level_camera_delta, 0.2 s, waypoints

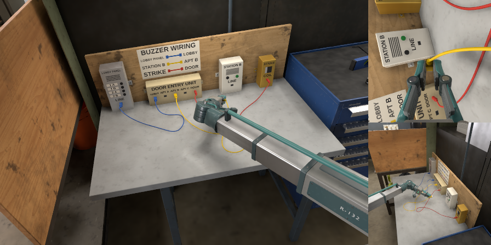R 111 737 997, 41 38 83, -17 92 -34, 12. Base. Camera 824, -6 65 76, 100 9 0

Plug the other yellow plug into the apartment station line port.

R550512553522519486488 B500500500
